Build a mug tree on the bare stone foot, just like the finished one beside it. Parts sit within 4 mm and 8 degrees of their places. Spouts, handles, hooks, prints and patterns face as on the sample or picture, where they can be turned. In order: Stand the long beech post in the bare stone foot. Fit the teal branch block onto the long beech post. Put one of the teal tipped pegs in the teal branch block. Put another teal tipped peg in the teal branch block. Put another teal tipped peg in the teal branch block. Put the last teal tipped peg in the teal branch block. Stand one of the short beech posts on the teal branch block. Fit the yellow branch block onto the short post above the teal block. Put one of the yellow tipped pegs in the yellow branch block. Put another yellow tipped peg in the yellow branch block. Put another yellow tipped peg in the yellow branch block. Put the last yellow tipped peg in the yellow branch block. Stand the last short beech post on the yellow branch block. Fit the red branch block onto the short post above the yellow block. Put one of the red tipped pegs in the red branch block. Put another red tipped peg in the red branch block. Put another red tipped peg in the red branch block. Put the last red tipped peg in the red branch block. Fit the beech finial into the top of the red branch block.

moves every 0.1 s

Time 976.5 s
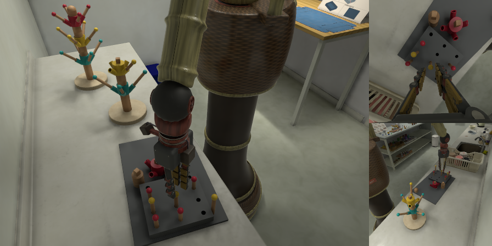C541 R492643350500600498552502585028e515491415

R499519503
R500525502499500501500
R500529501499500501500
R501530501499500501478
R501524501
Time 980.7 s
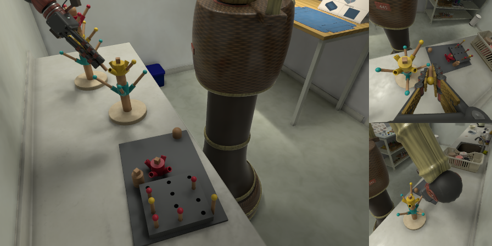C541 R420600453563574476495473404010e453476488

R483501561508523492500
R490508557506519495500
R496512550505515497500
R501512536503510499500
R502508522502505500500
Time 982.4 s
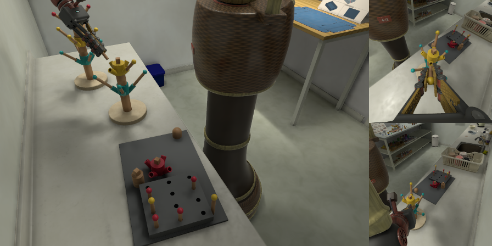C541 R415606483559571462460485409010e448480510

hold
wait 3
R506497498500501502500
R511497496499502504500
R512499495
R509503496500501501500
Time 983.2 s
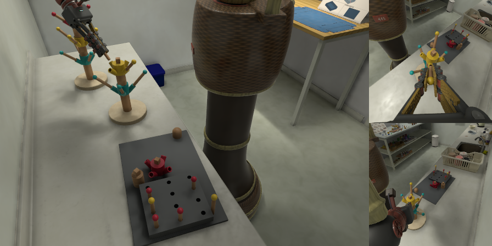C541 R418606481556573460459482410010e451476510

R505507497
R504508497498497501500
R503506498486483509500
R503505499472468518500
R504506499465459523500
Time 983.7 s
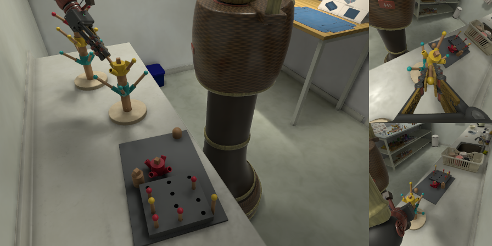C541 R419609480557572460475468408010e450479509

R503503500463457524500
R503504499463458524500
R503504499463458524500
R503504499463459525500
R503503499463459526500
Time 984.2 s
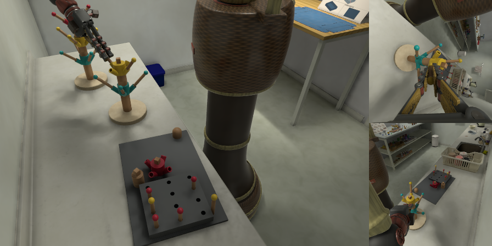C541 R420611479559568456561427469010e449484510

R503502500463459526500
R503501500464459527500
R503501499464459527500
R503501499468465523500
R503501500492493505500
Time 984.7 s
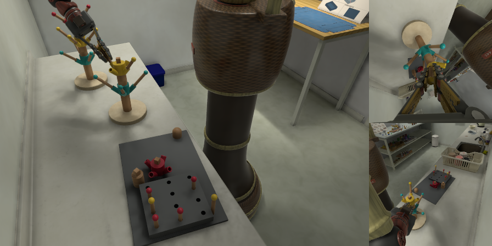C541 R420612479561566456577464553010e449487510

R503501501519523487500
R503500501534539476500
R504500500537542473500
R503500500537541472500
R503500500535538474500
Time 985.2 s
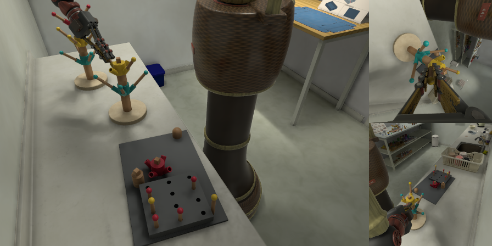C541 R421612479559567454570430488010e449485511

R502500500523525483500
hold
R502499500502502498500
hold
hold
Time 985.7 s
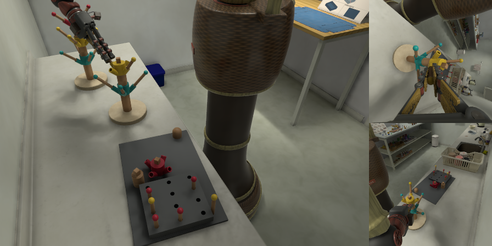C541 R421613479559567455553426460010e448485511

R503500499486484511500
R504502498471467522500
R505503497464458527500
R505504496464458527500
R505503496464459527500
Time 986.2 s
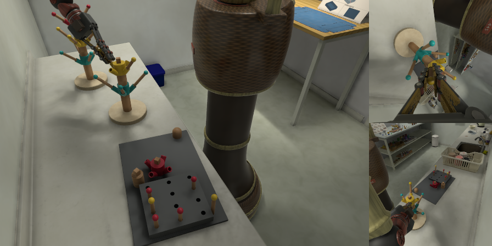C541 R421613479560566455578441518010e448487510

R505502497468465524500
R505502499492492506500
R505503500517519488500
R504502500520522486500
hold
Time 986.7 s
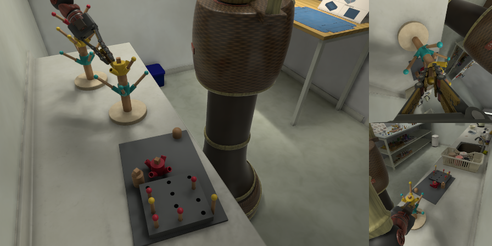C541 R422613478560566455580453538010e449487510

hold
R504502500501501500500
hold
R504501499502500501500
R503499499503500503500
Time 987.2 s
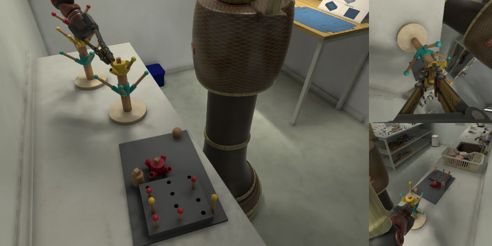C541 R422613478560566454580452536010e449486510

R503497499503500503500
R503497500503500503519
R502497500
hold
R501498501
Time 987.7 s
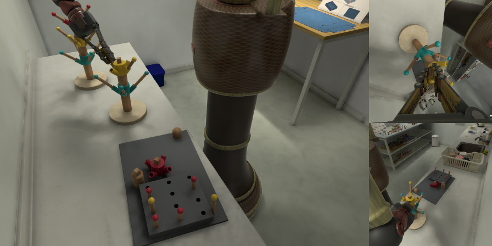C541 R422613478557570457582454534014e451483509

hold
hold
R501497501
R497493503
R493488506
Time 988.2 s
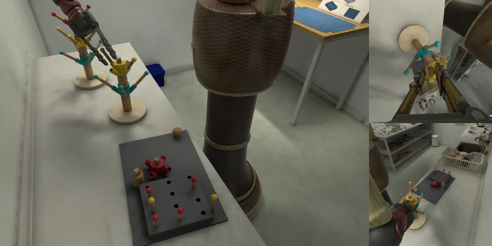C541 R422612478557570457582454534029e451482509

R488483510
R486480513
R485479513499500501500
R488480510498501502500
R495483504498501502500
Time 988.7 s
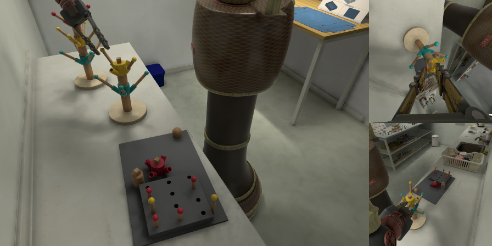C541 R415603483556570456583455534029e451479513

R500483497500501502500
R509479483504500501500
R518475469507499501500
R525477457510498501500
R530484450512498501500
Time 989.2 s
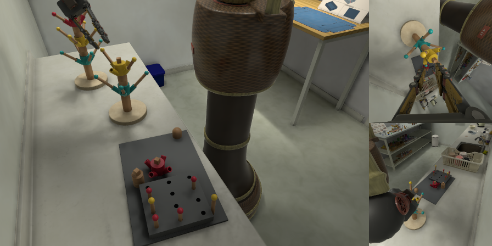C541 R420593473555574461583454531029e458467505

R532494445513498501500
R532503443514499502500
R530513442514500504500
R529520443513500506500
R528526445512501508500
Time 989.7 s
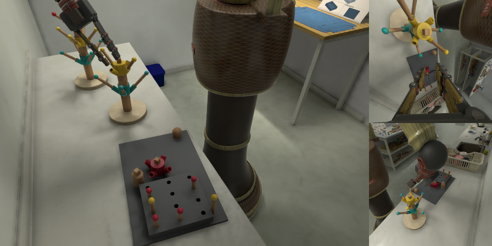C541 R436597442551584482586453521029e468461481

R527529446511502509500
R526530446509502510500
R525531446508503511500
R524531445507503512500
R523530444506503512500
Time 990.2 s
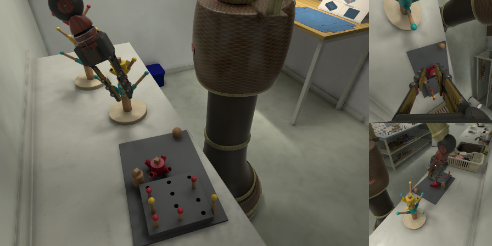C541 R448612416536593495593465511029e479466457

R523529444504503512500
R523528443503504512500
R523527443502504511500
R523525441501504511500
R522522440500503511500
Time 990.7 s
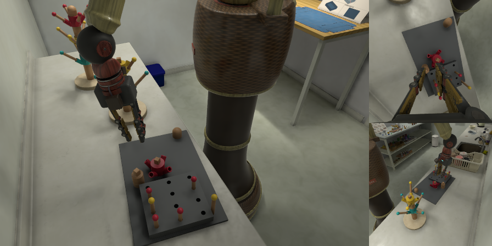C541 R462629382515599501599485503029e491477435

R523520439499503510500
R523518440498503508500
R522517442498502507500
R519513449498501505500
R515510460498501503500
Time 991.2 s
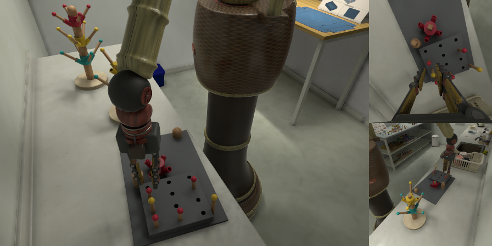C541 R473638354502600501600498499029e505493418

R508507477
R503505491
R501503500
R500500501
hold
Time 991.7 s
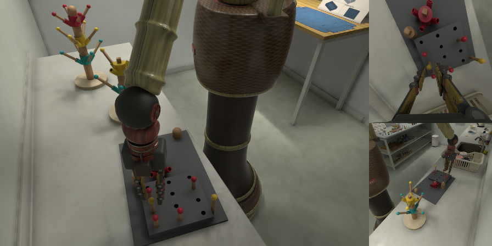C541 R476642345500600499600500498029e507498415

hold
hold
hold
hold
R500497503
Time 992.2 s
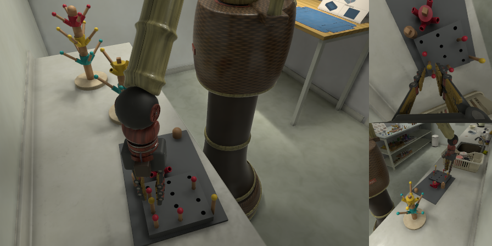C541 R476642344500600499600500498029e507498415

hold
hold
hold
hold
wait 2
R500503502500501501500
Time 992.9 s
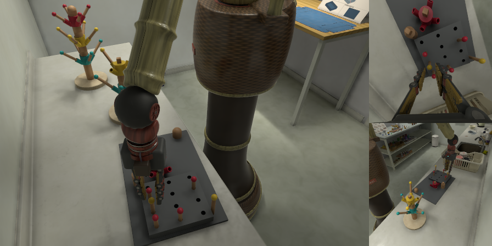C541 R476642345500600499600500498029e507498415

R499509502501501502500
R500519503501500503500
R500524502
R500530502
R499529501499501501477
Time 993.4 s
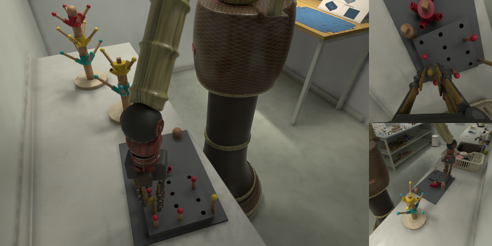C541 R476651345497600500600503498029e507507413

R500524502
R501515502
R501505501
hold
hold
